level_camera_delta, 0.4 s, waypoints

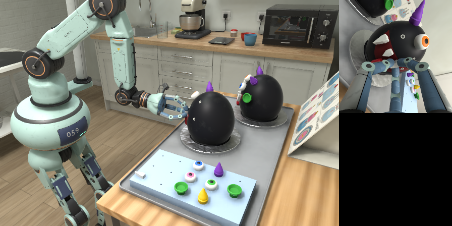R 41 459 871, 92 17 -35, -23 -49 -84, 8, tips 0 -11 145, 11 7 145, -10 6 146. Base. Camera 561, -2 47 88, 100 4 0

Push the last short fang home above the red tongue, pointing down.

R500501499500500500519t500526483i469482474m532480471 B500500500
